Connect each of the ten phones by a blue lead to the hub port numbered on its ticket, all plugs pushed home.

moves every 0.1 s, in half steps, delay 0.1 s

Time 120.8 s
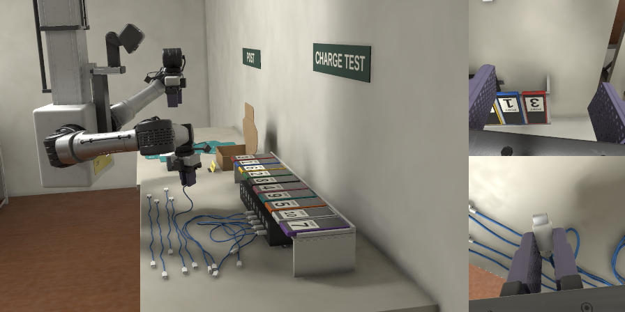C513 R455632701507599509576500435016e437572617 L438570772500600500506500600094e424551848

R531512432498538499500
R534516435498538499500
R537518440500536500500
R544524444500536500500
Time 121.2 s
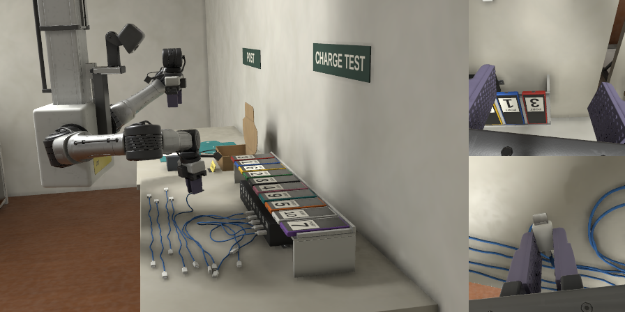C513 R462635687509599506555500416016e430574607 L438570772500600500506500600094e424551848

R551528448500538500500
R554532453500538500500
R556532458500536500500
R555530468498530499500e505510504
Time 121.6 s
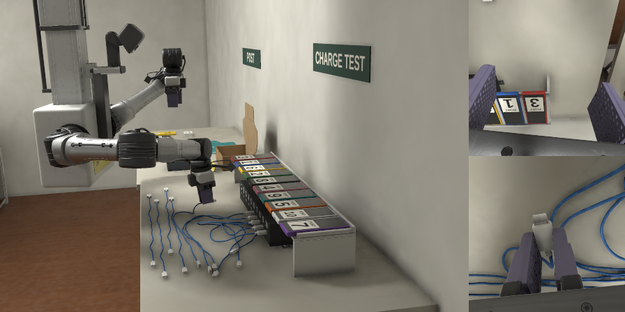C513 R473642676510599503530500404016e429579605 L438570772500600500506500600094e424551848

R554522479498522499500e511506512
R546512493e516508517
R533506501e512504514
R518504503501500498500
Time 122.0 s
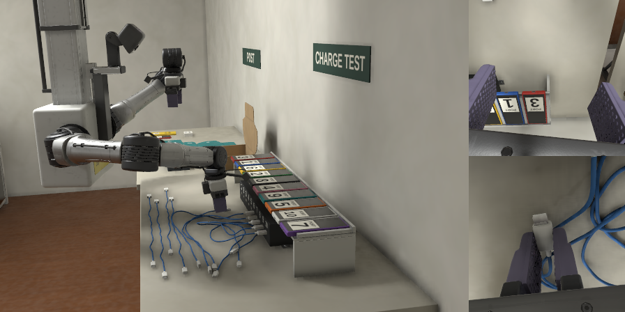C513 R483646672510599501517500401016e432580608 L438570772500600500506500600094e424551848

hold
hold
hold
R512498502
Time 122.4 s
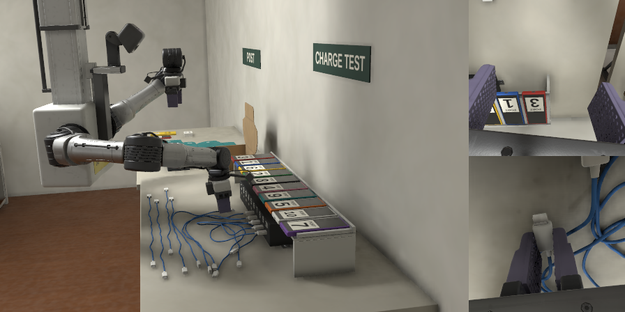C513 R485646672511599502517500401016e432581608 L438570772500600500506500600094e424551848

R524498503
R538500507
R547500510
R545500509
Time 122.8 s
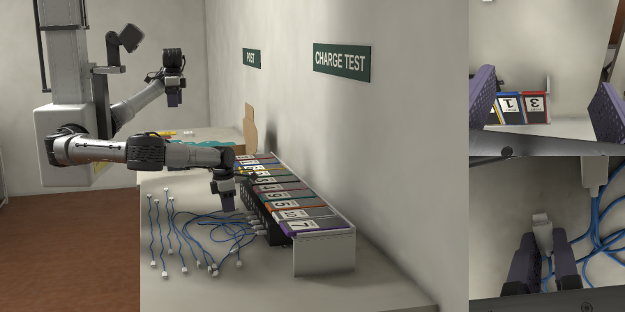C513 R491646673511599502517500401016e435581613 L438570772500600500506500600094e424551848

R538500505
R526500504
R518500503
R516500503
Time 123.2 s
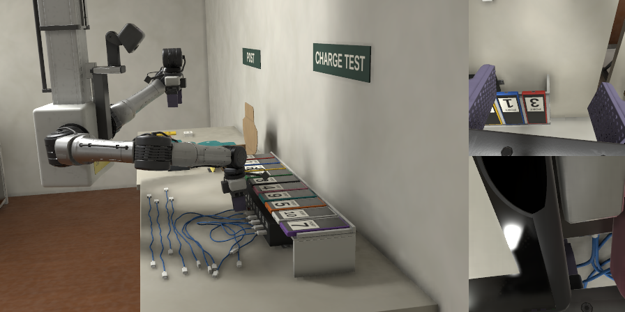C513 R498646675511599502517500401016e438582617 L438570772500600500506500600094e424551848

R516500503
R518500503
R524500503
R528500504
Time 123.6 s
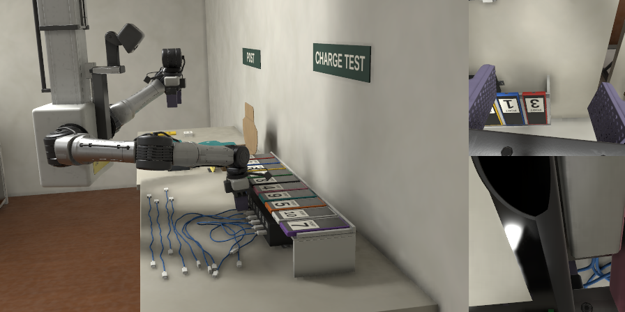C513 R500646675509600502517500401016e439582618 L437570772500600500506500600094e424551848

R532500505
hold
R522502502
R508500500
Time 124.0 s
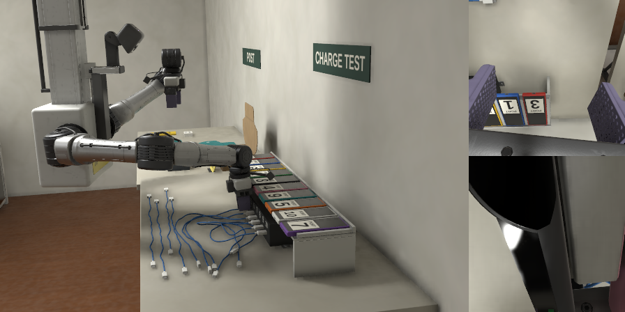C513 R501646675509600501517500401016e440583620 L437570772500600500506500600094e424551848

R496500499
R494500498
hold
hold
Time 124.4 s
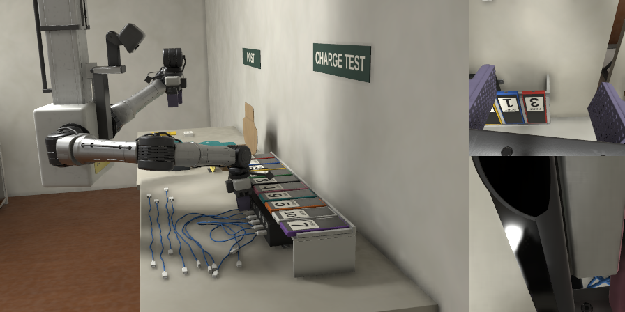C513 R501646675511599502517500401016e439583618 L438570772500600500506500600094e424551848

R498500499
hold
hold
hold
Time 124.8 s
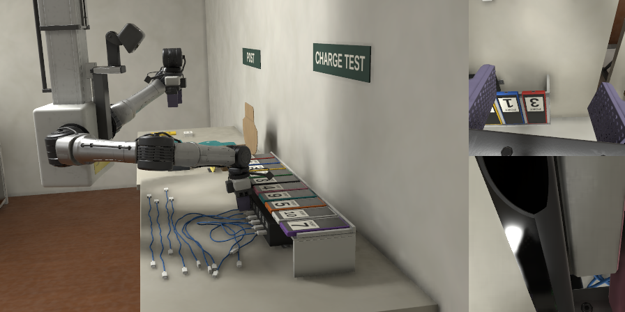C513 R501646675511599502517500401016e439583618 L438570772500600500506500600094e424551848

R498500499
hold
hold
hold
R500500500
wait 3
R500500500500500500510
R500500500500500500509
hold
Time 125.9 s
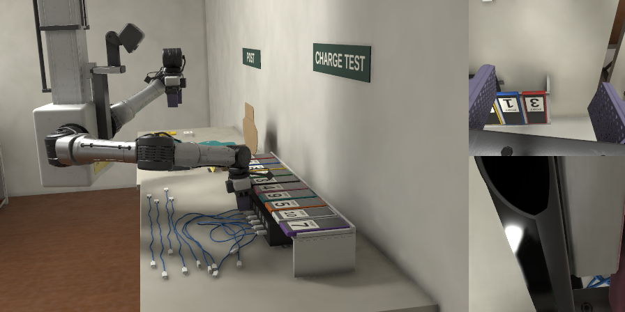C513 R501646675511599502517500401016e439583618 L438570772500600500506500600094e424551848

hold
R498498499
R494488498
R488476498
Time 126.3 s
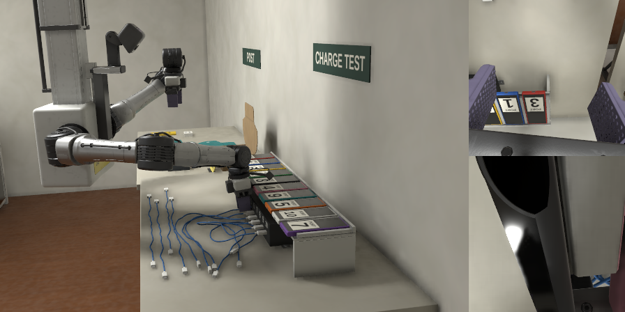C513 R501646675511599502517500401026e439582618 L438570772500600500506500600094e424551848

R477462506500498500500
R468454516500492500500
R459458538500480500500
R449468560499470502500
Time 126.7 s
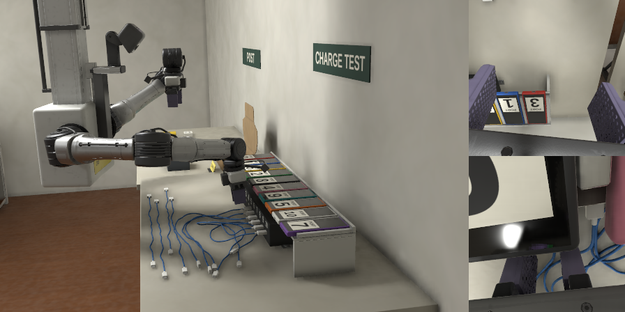C513 R495637677511599502521500402025e437578616 L438570772500600500506500600094e424551848

R443476571499464502500
R443480573500464500500
R443484573500464500500
R440486574500464500500
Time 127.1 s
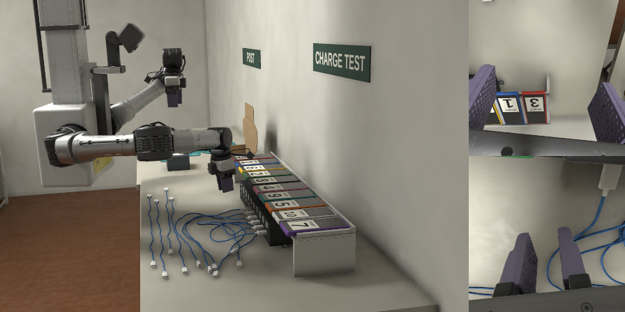C513 R483632693510599504546499411025e439575620 L438570772500600500506500600094e424551848

R440490574500464500500e517488534
R440494574501464502500e519488541
R442500575501464502500
R442502575500464500500
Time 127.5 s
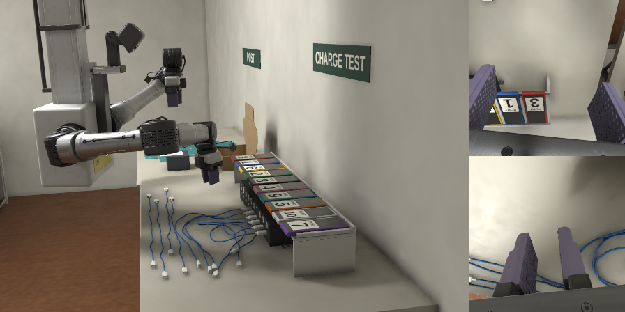C513 R470630709508599507568500427025e444573629 L438570772500600500506500600094e424551848

R440504574500464500500
R440506576500464500500
R440508574500464500500
R440508574502464501500
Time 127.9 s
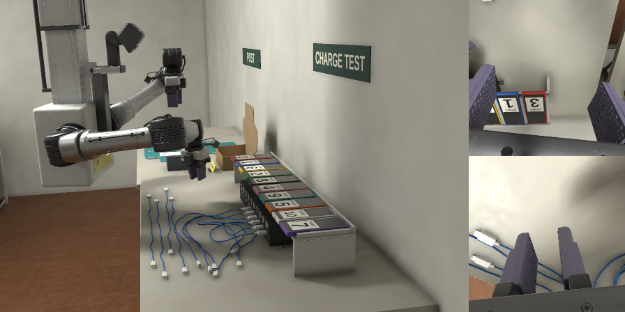C513 R457631725506599508585499448025e448573642 L438570772500600500506500600094e424551848

R440508574502464501500
R440508574500464500500e513500575
R440506574500464500500
R440506574500464500500
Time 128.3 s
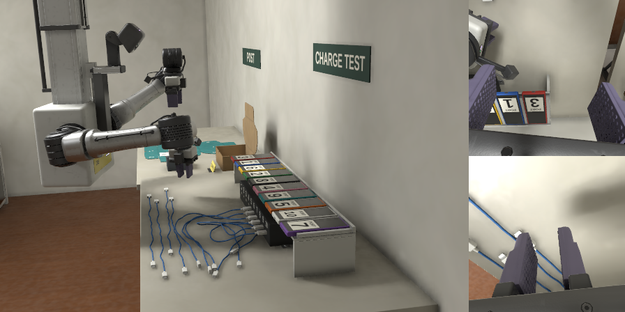C513 R444633741503599510596499473025e451574658 L438570772500600500506500600094e424551848

R440506574499464502500
R441508572500464500500
R448506564502468501500
R454504555502474501500
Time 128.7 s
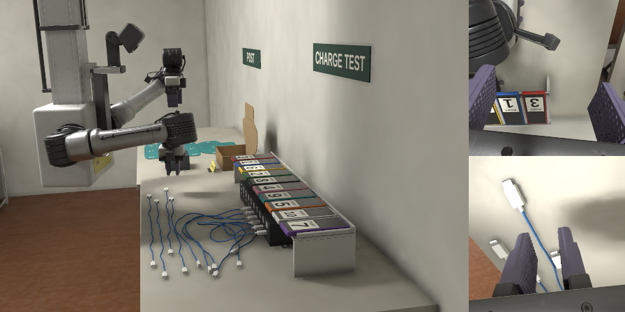C513 R431635757500599510600500500025e451576676 L438570772500600500506500600094e424551848

R467504540500480500500
R479504527500486500500
R490502514
hold
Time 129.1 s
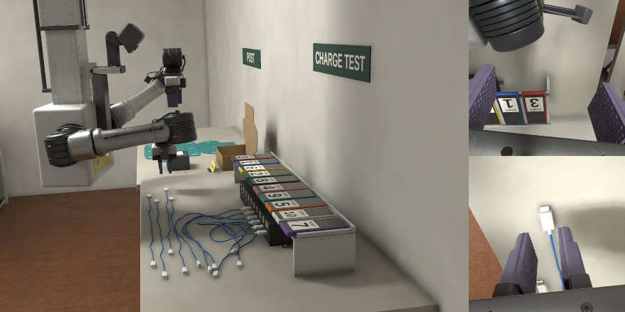C513 R425635765499599510599500513025e450577683 L438570772500600500506500600094e424551848

hold
R502512494
R502526488
R504544480
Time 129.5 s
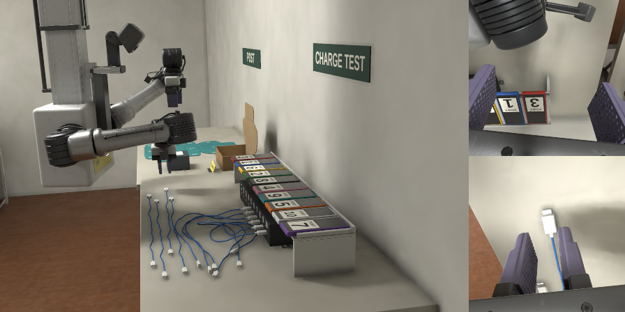C513 R425637764499599510599500513025e451579682 L438570772500600500506500600094e424551848

R506556475500498500500
R502554478
R502542488
R502534494
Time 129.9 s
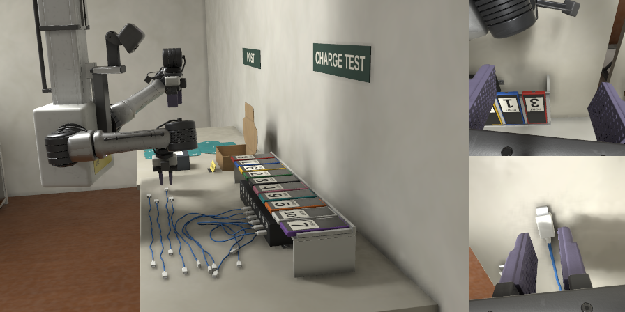C513 R425648760498599510599500514025e452585679 L438570772500600500506500600094e424551848

R501528498
R500516500
hold
R500500500
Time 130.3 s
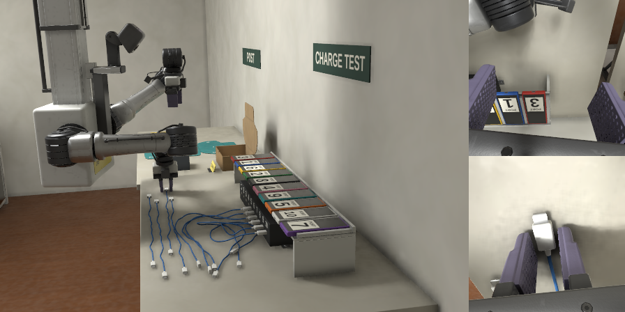C513 R426653759499599510599500514025e452587679 L438570772500600500506500600094e424551848

R500500500500500500475
hold
hold
hold
hold
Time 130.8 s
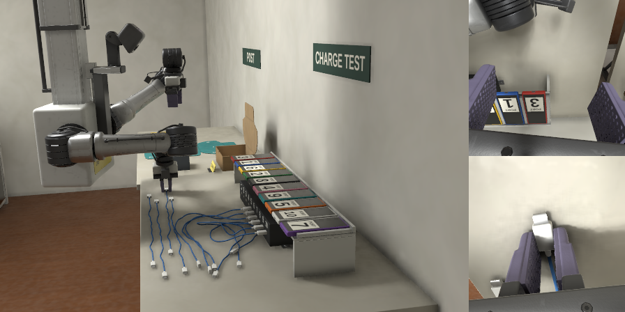C513 R426653759499599510599500514016e452587679 L438570772500600500506500600094e424551848

hold
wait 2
R498486499
R499472496500502500500
R504458487500508500500
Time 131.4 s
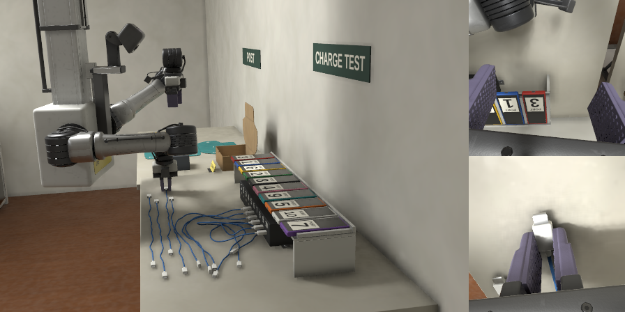C513 R425650759499599510599500514016e452585679 L438570772500600500506500600094e424551848

R510452474500516500500e501460469
R521448456500526500500e502460452
R531448445500534500500e500464435
R535452439500536500500e498466430
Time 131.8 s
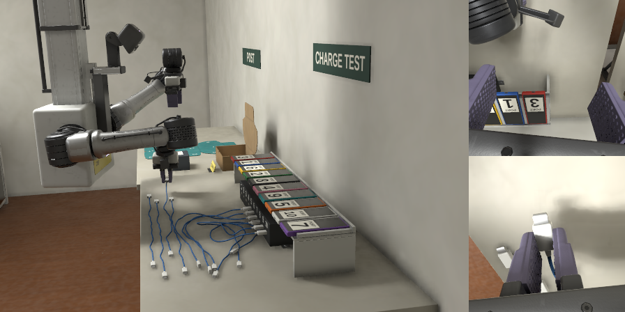C513 R430638751501599511600500495016e452577669 L438569772500600500506500600094e424551848

R534460435498536501500e494474427
R535466433499538502500e491476426
R537478432500538500500e488478421
R536488429500536500500
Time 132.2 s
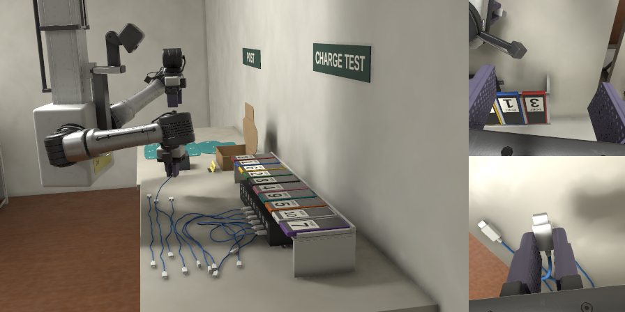C513 R437631736503599510595500468016e450572652 L438570772500600500506500600094e424551848

R534496429498536499500
R534502427498536499500
R535506423500536500500
R536510421500538500500
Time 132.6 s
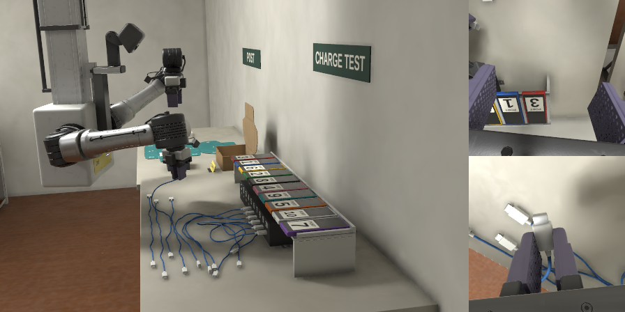C513 R445631720506599509582500443016e446572635 L438570772500600500506500600094e424551848

R538510422500538500500
R537510425500536500500
R538512428498536501500e470504439
R543516432498536501500e472504448
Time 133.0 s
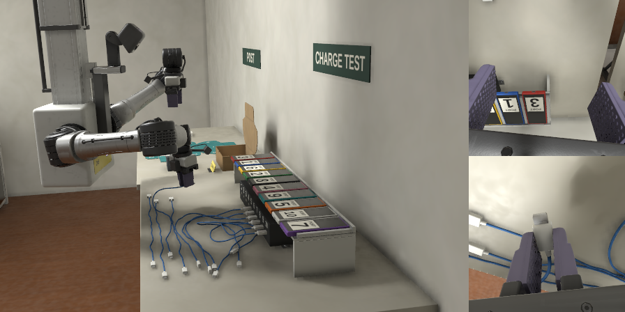C513 R453634704508599507563500422016e439574621 L438570772500600500506500600094e424551848

R550520438500538500500e475508457
R554524443501538498500
R560528447498536499500
R562532452498536499500
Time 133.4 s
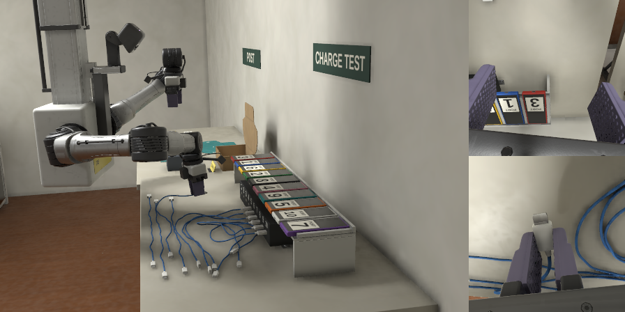C513 R465639691509600504539500408016e435576613 L438570772500600500506500600094e424551848

R565532457500536500500
R562528468501528498500
R556522479501520498500
R548512493500512500500
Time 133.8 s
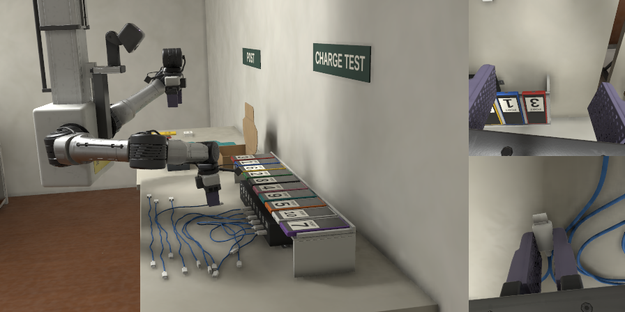C513 R478645683510599502518500402016e435581612 L438570772500600500506500600094e424551848

R535506502
R518502503
hold
hold
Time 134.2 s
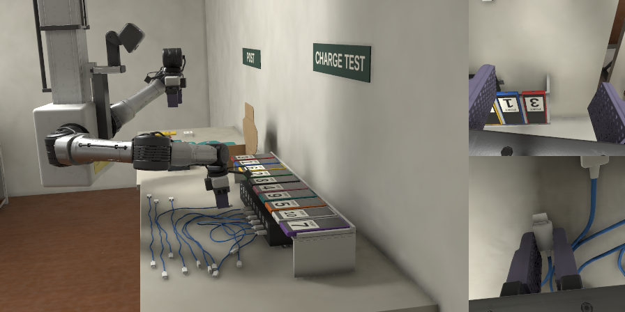C513 R483646683510600502516500401016e437582615 L438570772500600500506500600094e424551848

hold
hold
R512500503
R524500505
R538500507
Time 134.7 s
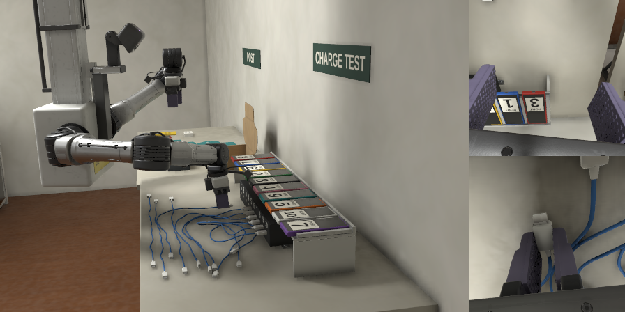C513 R484646684510600502516500401016e438582616 L437570772500600500506500600094e424551848

R548500508
R546500507e518498530
R538500507
R528500504
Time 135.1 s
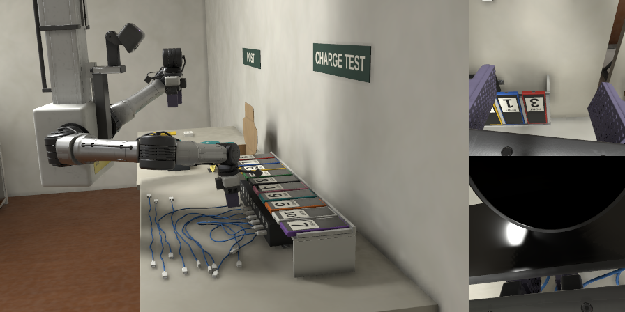C513 R494646685509600502516500401016e441582622 L438570772500600500506500600094e424551848

R518500503
R514500502
R516500503
R520500504
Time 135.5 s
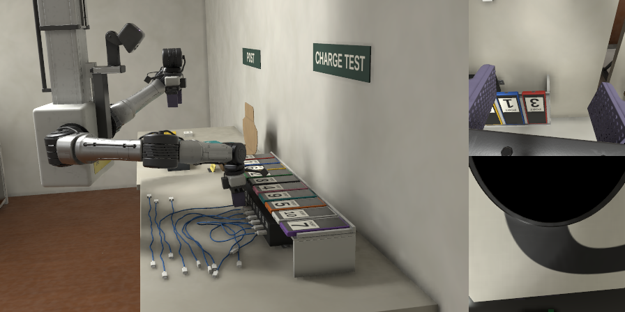C513 R497646686509600502516500401016e442583624 L437570772500600500506500600094e424551848

R524500503
R530502505
R532502505
R532502505500500494500
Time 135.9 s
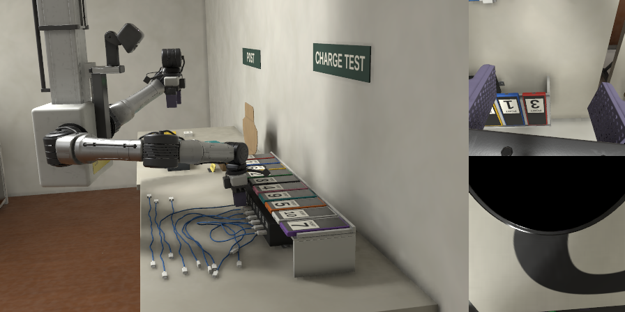C513 R498646686508600501516500401016e443583626 L436570772500600500506500600094e424551848

R522500504
R508500500502500494500
R496500499
R494500500
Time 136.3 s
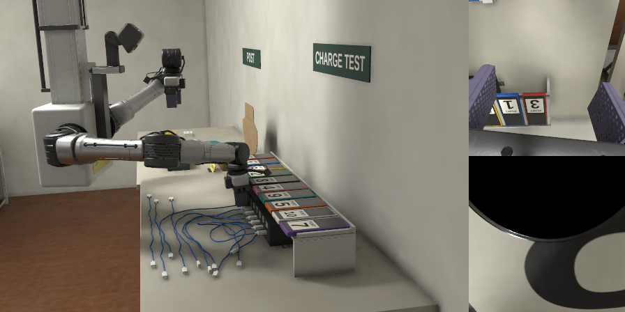C513 R499646686509600501516500401016e443583625 L437570772500600500506500600094e424551848

hold
hold
hold
R498500499
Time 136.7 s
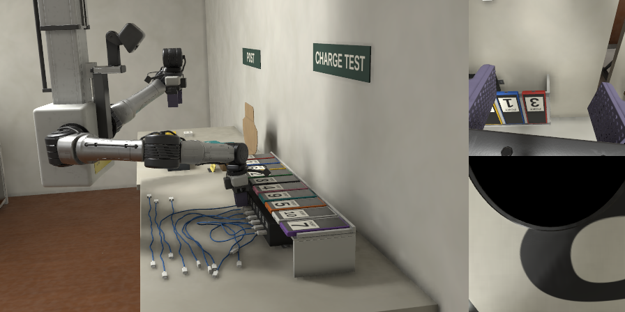C513 R499646686510599502516500401016e442583624 L438570772500600500506500600094e424551848

hold
hold
hold
R500500500
hold
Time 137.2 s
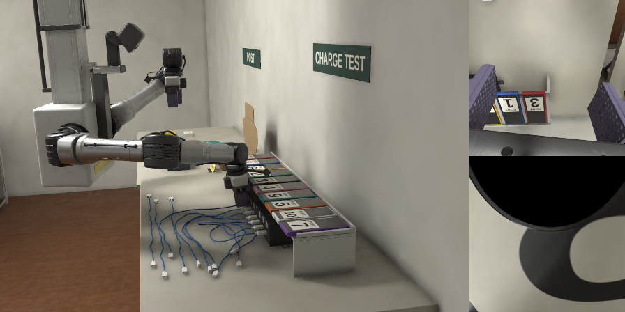C513 R499646686510599502516500401016e442583624 L438570772500600500506500600094e424551848

hold
hold
R498500499500500500510
R498500499500500500509
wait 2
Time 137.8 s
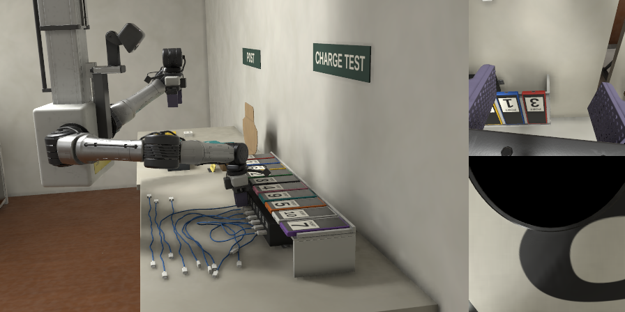C513 R499646686510599502516500401025e442583624 L438570772500600500506500600094e424551848

hold
R498492499
R490478499
R481464501500498500500
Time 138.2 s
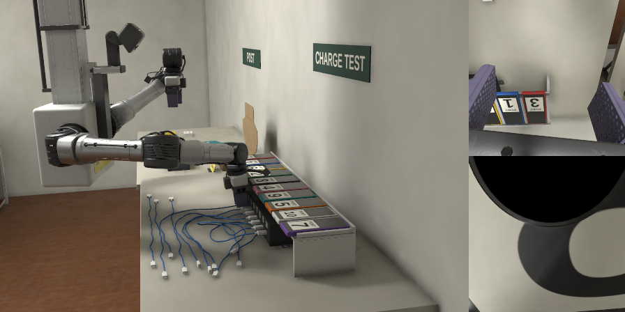C513 R498645686510599502516500401025e442582623 L438570772500600500506500600094e424551848

R473454507500494500500
R465456519500484500500
R458466527500472500500
R454476534500464500500
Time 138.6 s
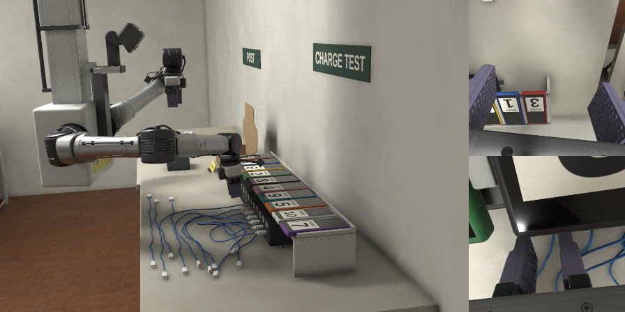C513 R492636689510599503525500403025e440577621 L438570772500600500506500600094e424551848

R451480538499462502500
R448482541499464502500
R446486542500464500500
R446490540500464500500
